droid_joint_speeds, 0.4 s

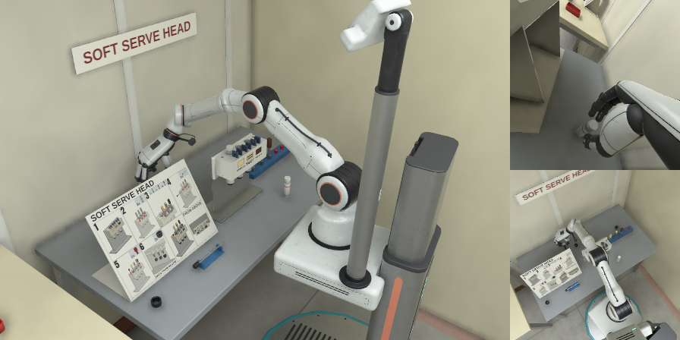R joints 11 57 61 25 66 -112, 795 -11 96, 0 0 -100, 50 87 0, 40, tips 21 36 177, 34 97 178, 9 97 177, -14 58 93, -30 55 85. Torso joints 528. Base. Camera -278 1129 1128, 41 -74 -53, -87 -50 1

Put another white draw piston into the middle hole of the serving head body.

[0.00, 0.00, 0.00, 0.00, 0.00, 0.00, 0.84, 0.000, 0.027, 0.000, 0.000, -0.025, 0.000, 0.000, -0.025, 0.000, 0.000, 0.000, 0.000, 0.000, 0.000, 0.000, 0.000, 0.000, 0.000, 0.000]
